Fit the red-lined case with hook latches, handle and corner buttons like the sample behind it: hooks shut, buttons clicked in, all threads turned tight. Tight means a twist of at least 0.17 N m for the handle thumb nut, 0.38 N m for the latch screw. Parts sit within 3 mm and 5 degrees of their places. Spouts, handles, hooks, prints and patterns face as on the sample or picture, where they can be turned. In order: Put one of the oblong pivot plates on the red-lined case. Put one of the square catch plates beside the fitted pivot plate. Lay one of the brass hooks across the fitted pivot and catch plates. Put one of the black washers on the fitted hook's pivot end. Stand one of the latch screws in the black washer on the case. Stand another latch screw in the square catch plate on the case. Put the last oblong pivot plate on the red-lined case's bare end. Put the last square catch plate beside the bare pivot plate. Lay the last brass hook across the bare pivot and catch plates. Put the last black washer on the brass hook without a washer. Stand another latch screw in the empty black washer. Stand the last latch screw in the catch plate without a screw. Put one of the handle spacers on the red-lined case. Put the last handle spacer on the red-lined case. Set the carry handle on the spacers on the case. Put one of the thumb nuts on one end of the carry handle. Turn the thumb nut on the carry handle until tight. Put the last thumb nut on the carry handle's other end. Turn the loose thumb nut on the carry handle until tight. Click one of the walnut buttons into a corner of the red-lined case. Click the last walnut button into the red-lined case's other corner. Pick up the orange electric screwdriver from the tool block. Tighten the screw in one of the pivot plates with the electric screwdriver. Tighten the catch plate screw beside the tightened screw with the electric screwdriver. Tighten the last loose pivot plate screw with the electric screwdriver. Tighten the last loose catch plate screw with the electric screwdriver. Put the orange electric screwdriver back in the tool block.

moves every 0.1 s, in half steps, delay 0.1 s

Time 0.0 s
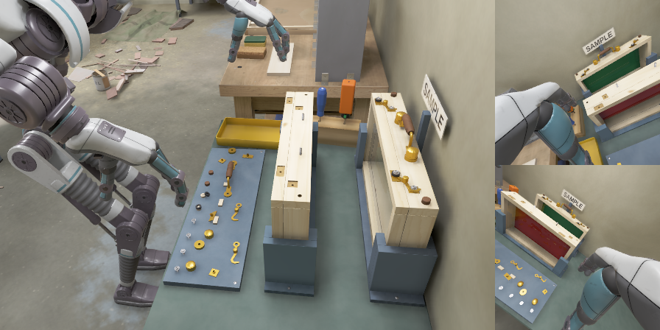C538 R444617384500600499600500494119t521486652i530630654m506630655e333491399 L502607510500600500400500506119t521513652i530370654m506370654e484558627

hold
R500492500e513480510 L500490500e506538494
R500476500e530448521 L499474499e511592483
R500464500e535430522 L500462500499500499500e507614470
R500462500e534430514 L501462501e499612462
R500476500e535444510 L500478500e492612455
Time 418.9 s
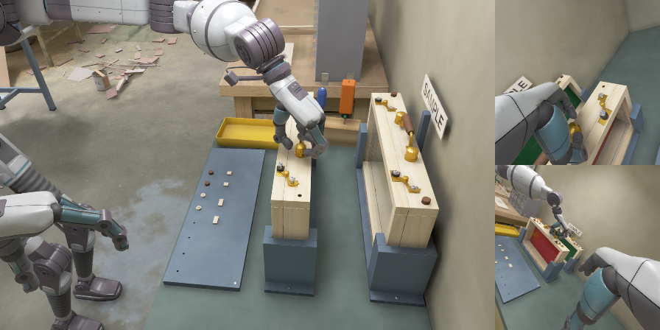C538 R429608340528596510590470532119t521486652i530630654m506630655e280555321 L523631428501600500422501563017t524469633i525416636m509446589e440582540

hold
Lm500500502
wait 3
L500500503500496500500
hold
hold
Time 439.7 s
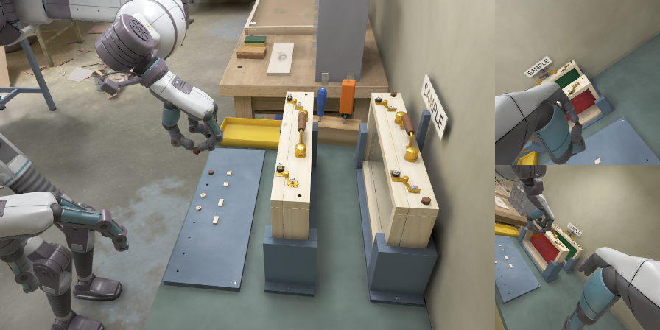C538 R429609340528596510590471532119t521486652i530630654m506630655e280555321 L472620418498600501401498515000t524457633i527428636m509444578e440580535

L602506453e495494446
L599512453e493496442
L602510453e491494436
L602514453499500496500e486494429
L602516453e484478421
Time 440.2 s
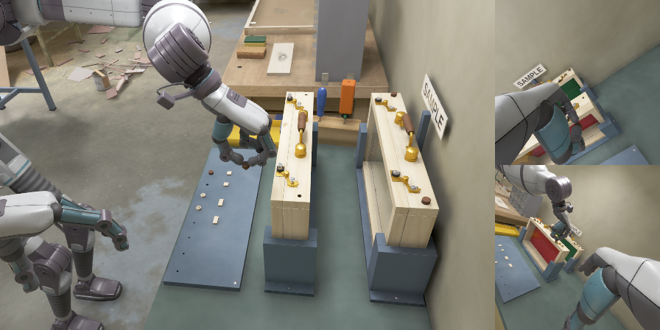C538 R429609340528596510590471532119t521486652i530630654m506630655e280555321 L502623404498600501401498515000t524457633i527428636m509444578e437578516

L592518457e481472421
L578520465e477486425
L557526478e479502442
L534526489
L514524497
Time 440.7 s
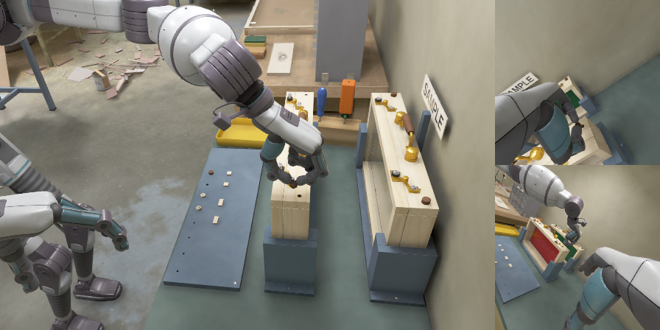C538 R429609340528596510590470532119t521486652i530630654m506630655e280555321 L519627396499600500401498515000t524457633i527428636m509444578e432574498

L506516503
L503508503
hold
hold
hold
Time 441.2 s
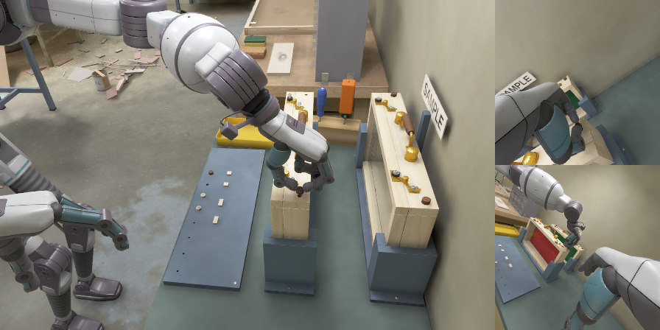C538 R429608340528596510590470532119t521486652i530630654m506630655e280555321 L520630396500600500401500515000t524457633i527428636m509444578e432576498

L500502500
hold
L500502500
hold
hold
hold
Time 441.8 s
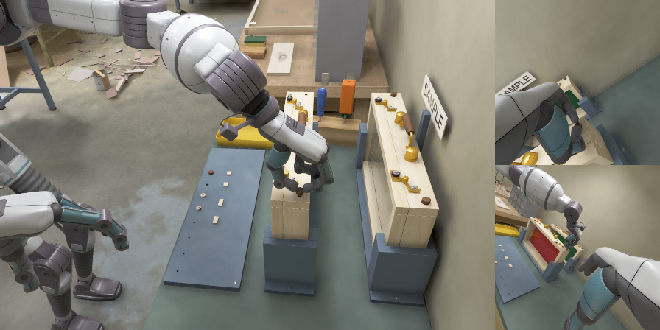C538 R429608340528596510590470532119t521486652i530630654m506630655e280555321 L520631396500600500401500515000t524457633i527428636m509444578e432576498

hold
L499500501
hold
L501502501
hold
L500504500
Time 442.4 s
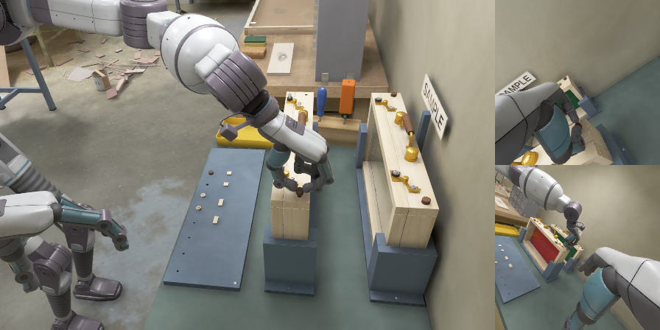C538 R429608340528596510590470532119t521486652i530630654m506630655e280555321 L520631396500600500401500515000t524457633i527428636m509444578e432576498

hold
L500504500
L500502500
L500504500
L500506500
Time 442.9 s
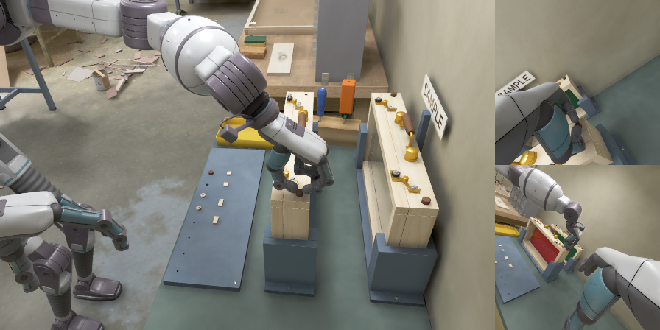C538 R429608340528596510590470532119t521486652i530630654m506630655e280555321 L520632396500600500401500515000t524457633i527428636m509444578e432577498

L500508500t500494497i501506497
L500508500
L500508500
L500500500
hold
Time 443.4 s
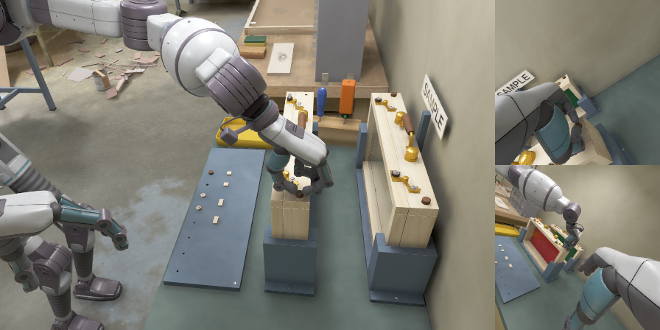C538 R429609340528596510590470532119t521486652i530630654m506630655e280555321 L520632396500600500401500515000t524457633i527428636m509444578e432577498

hold
hold
hold
hold
hold
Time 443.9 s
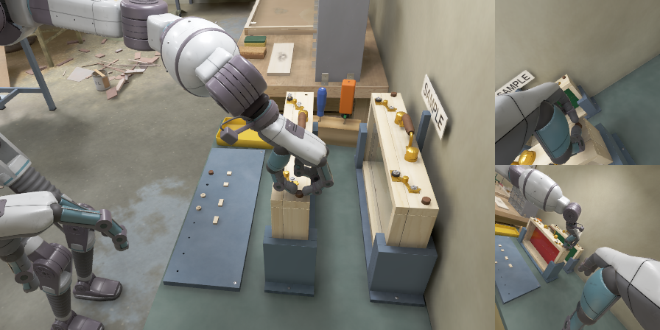C538 R429608340528596510590470532119t521486652i530630654m506630655e280555321 L520633396500600500401500515000t524457633i527428636m509444578e432577498

L500502500t501489495i502511495m500500502
L500504500t502482491i503517490
L500508500t502479489i504519488
L500510500t503479489i502520488
L500514497m500500499
L501518499
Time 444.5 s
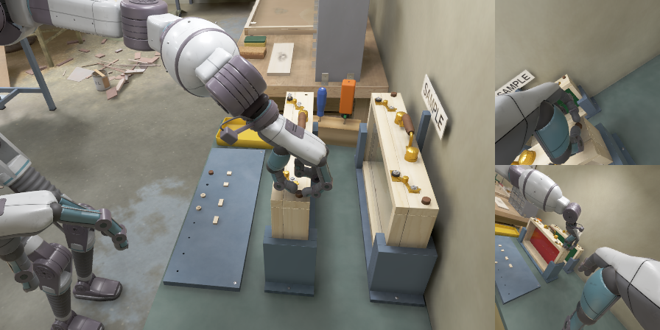C538 R429608340528595510590470532119t521486652i530630654m506630655e280555321 L520633396500600500401500515000t522457633i528428636m509444580e432578498

L500522500
L501526501
L501530501
L501534501
L501538501
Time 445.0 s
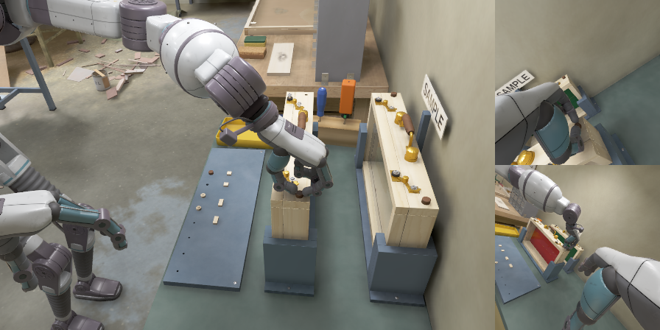C538 R429608340528595510590470532119t521486652i530630654m506630655e280555321 L520633396501600499401501515000t523457633i527428636m509444579e431578498

hold
L501532501
L501522501
L501514501
L501506501
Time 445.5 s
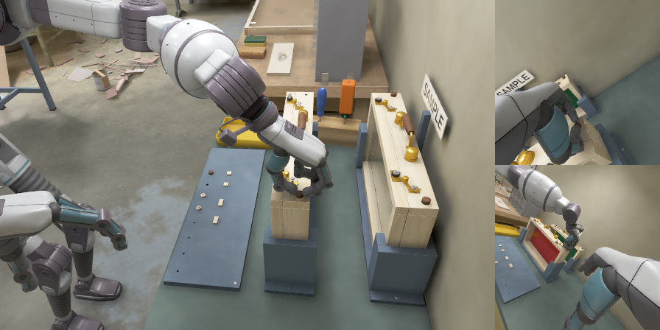C538 R429609340528596510590470532119t521486652i530630654m506630655e280555321 L520633396501600499401501515000t523457633i527428636m509444579e432578498

L501498501
L501494501
L500494500
hold
Lt504478488
hold
